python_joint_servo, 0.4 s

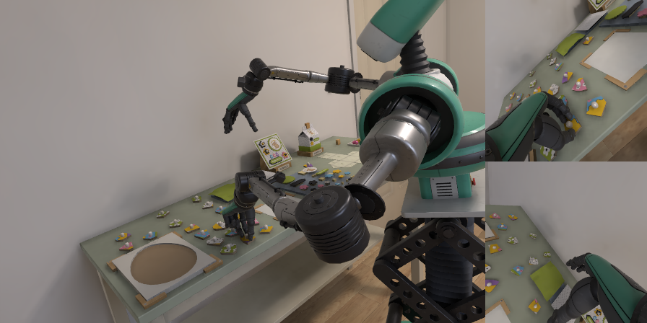R joints 105 25 -79 83 -115 86 -124, 603 -48 1122, 0 0 -100, 100 0 0, 96, tips 15 -12 123, 21 106 124, 4 106 125, -13 107 122, -28 104 102. L joints 41 69 -47 118 61 -53 16, 473 224 872, 0 0 -100, -87 50 0, 17, tips 15 -31 125, 24 -63 125, 6 -63 125, -10 -40 66, -22 -39 60. Torso joints 256. Base. Camera -29 958 1354, 52 -81 -28, -85 -49 -17
right.servo_j([1.840, 0.439, -1.370, 1.449, -2.005, 1.499, -2.161])
right.gripper.move(0.096)
right.move_thumb(0.015, -0.012, 0.123)
right.move_index(0.021, 0.106, 0.124)
right.move_middle(0.004, 0.106, 0.125)
right.move_ring(-0.013, 0.107, 0.122)
right.move_little(-0.028, 0.104, 0.102)
left.servo_j([0.719, 1.213, -0.827, 2.065, 1.060, -0.926, 0.274])
left.gripper.move(0.017)
left.move_thumb(0.015, -0.031, 0.125)
left.move_index(0.024, -0.063, 0.125)
left.move_middle(0.006, -0.063, 0.125)
left.move_ring(-0.010, -0.040, 0.066)
left.move_little(-0.022, -0.039, 0.060)
torso.move(0.256)
base.move(0.000, 0.000, 0.000)

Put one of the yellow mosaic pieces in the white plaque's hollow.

right.servo_j([1.839, 0.438, -1.371, 1.447, -2.005, 1.499, -2.161])
left.servo_j([0.719, 1.209, -0.828, 2.063, 1.056, -0.927, 0.274])
left.gripper.move(0.007)
left.move_thumb(0.015, -0.037, 0.125)
left.move_index(0.024, -0.058, 0.126)
left.move_middle(0.006, -0.058, 0.125)
left.move_little(-0.021, -0.039, 0.060)
